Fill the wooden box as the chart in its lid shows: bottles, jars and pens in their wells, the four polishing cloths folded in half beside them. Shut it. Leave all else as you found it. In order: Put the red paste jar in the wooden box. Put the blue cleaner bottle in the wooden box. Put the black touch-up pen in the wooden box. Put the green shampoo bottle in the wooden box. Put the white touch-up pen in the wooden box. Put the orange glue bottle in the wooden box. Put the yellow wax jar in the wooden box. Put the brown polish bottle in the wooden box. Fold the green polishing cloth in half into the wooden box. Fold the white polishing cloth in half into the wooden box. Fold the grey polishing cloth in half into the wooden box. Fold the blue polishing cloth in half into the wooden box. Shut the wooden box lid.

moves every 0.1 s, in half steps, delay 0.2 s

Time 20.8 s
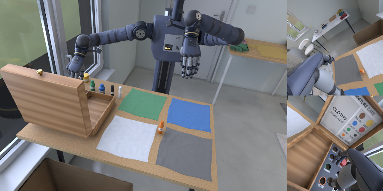C535 R425649487499600499476499403044t515517624i523576625m506577625r490540566l478539560e424630587 L553597448500600500503500600096t515512623i521394624m504394625r487393622l472396602e624572504

R566502556502486498500
R564502552502486500500
R556500546502486500500
R544500536502490498500
R532502526502494498500
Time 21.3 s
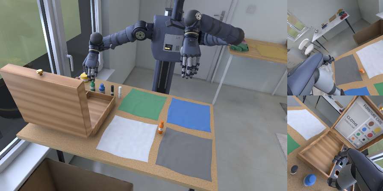C535 R442649502499600499489499401044t515517624i523576625m506577625r490540566l478539560e430640595 L553597448500600500503500600096t515512623i521394624m504394625r487393622l472396602e624572504

R520502516502496500500
hold
hold
hold
hold
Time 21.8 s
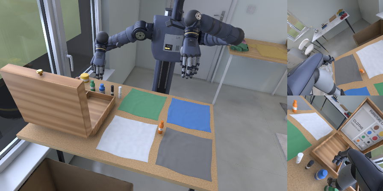C535 R448649507500600500493500400044t515517624i523576625m506577625r490540566l478539560e431642597 L553597448500600500503500600096t515512623i521394624m504394625r487393622l472396602e624572504

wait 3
R502508500t500502500
R502516500t501506500i500498500m500497500r500500499l501500499
R502526500t500503500l501500500
R502536500t500504500i500498500
R502542500t500510498i500495499m500495499r500500497l500500498
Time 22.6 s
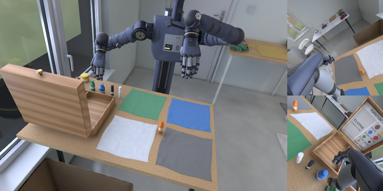C535 R449651506500600500493500400039t515521624i523575625m506575625r490540566l479539559e432643598 L553597448500600500503500600096t515512623i521394624m504394625r487393622l472396602e624572504

R500544500t500499500i500499500m500499500r500500501l500500501
R500542500r500500501l500500501
R500534500m500502501
R502526500
R502516500
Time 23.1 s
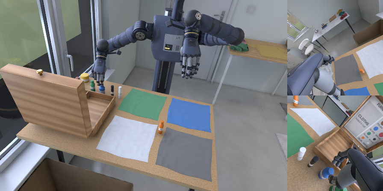C535 R449663506500600501493501400036t515522624i523572625m506573625r490540566l479539560e436648602 L553597448500600500503500600096t515512623i521394624m504394625r487393622l472396602e624572504

R500508502
hold
hold
Rt500505500i500497500m500495500
Rt500513500i500489500m500488500
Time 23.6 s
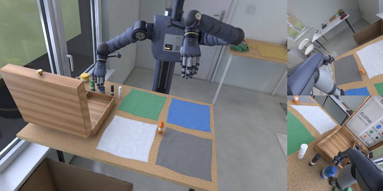C535 R449666506500600500493500400037t515521624i523573625m506573625r490540566l479539560e437649603 L553597448500600500503500600096t515512623i521394624m504394625r487393622l472396602e624572504

Ri500489500m500488500
Rt500511500i500489500
Rt500499500i500495500m500499500
Rt500503499i500499500m500497499
Rt501510496i499498498m500494497r500500498l500500498
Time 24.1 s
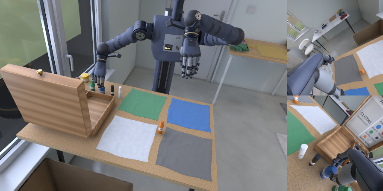C535 R449666506500600500493500400017t515530625i524561626m506563626r490540566l479539560e437649603 L553597448500600500503500600096t515512623i521394624m504394625r487393622l472396602e624572504

Rt502515496i499496498m500493497r500500497
Rt501513496r500500497l501500497
Ri499494498m500493497r500500497
Rr500500497l501501498
Rt500513496r500500497l500500498
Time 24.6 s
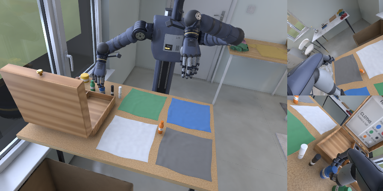C535 R449666506500600500493500400015t516532624i523561625m507562626r490540562l479539556e437649603 L553597448500600500503500600096t515512623i521394624m504394625r487393622l472396602e624572504

Rm499492497r500500497l500500498
R500496500t501514496l500500498
R500488500r500501497l500501498
R500474500l500501498
R500458500t501515495i499494498l500501498
R500444498i499493498r500501499
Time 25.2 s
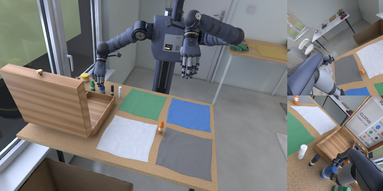C535 R449663506500600500493500400015t515532624i523561625m506562626r490541558l479541553e436648602 L553597448500600500503500600096t515512623i521394624m504394625r487393622l472396602e624572504

R497438495m500492497l500501499
R492440489t501517495i499492498m500491496r499501499
R481454477500504500500r499501499
R472470465500510500500
R464486454500514500500r500501499
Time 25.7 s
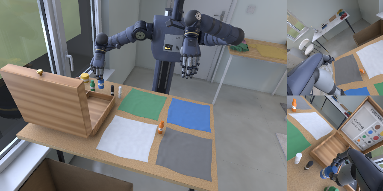C535 R447649504500600500492500400014t515532624i524561625m506562626r490542556l478542551e430640594 L553597448500600500503500600096t515512623i521394624m504394625r487393622l472396602e624572504

R458494445500514500500
R456498442498514500500
R454498442498514500500
R456498442498514500500e478438474
R457498441498514500500e480426469
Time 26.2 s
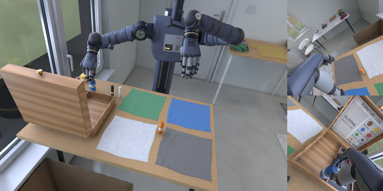C535 R435647489500600501479501402014t515532624i524561625m506562626r490543556l478542551e424628586 L553597448500600500503500600096t515512623i521394624m504394625r487393622l472396602e624572504

R460500445498514500500e485430466
R460500453498512500500e495466464
R460498453498512500500e507516454
R459500447498514500500e518548437
R457500441498514500500
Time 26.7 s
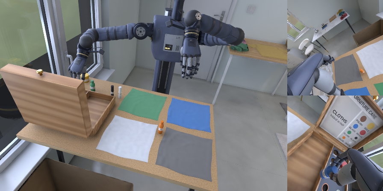C535 R424647475500600501467501406014t515532624i524561625m506562626r490543556l478542551e421617576 L553597448500600500503500600096t515512623i521394624m504394625r487393622l472396602e624572504

R457502439500514500500
R459500441500514502500
R460502445498514502500
R467512456498512502500
R478528474
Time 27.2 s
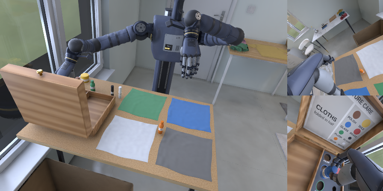C535 R412647459501600501455501411014t515532624i524561625m506562626r490543556l478542551e428626556 L553597448500600500503500600096t515512623i521394624m504394625r487393622l472396602e624572504

R490536490
R498530498t500516494
R500518502
hold
hold
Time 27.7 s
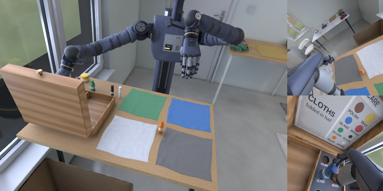C535 R409654456500600500452500412014t515532624i524561625m506562626r490543556l478542551e430629554 L553597448500600500503500600096t515512623i521394624m504394625r487393622l472396602e624572504

hold
R500500500
hold
R502504498
R502508498
R500508498
R500508498
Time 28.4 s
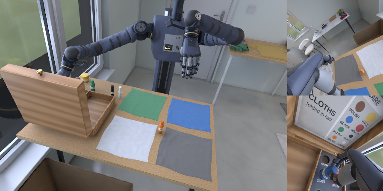C535 R409655456500600500452500412014t515532624i524561625m506562626r490543556l478542551e431629554 L553597448500600500503500600096t515512623i521394624m504394625r487393622l472396602e624572504

R500510498
R500510500
R500510500
R502510500
R502510502
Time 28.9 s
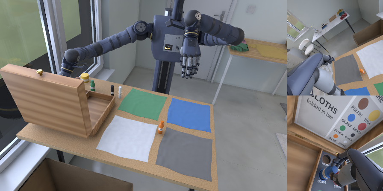C535 R409658455500600500452500412014t515532624i524561625m506562626r490543556l478542551e431630554 L553597448500600500503500600096t515512623i521394624m504394625r487393622l472396602e624572504

R500510502
R500510500
R500510500
R500510500
R500510500
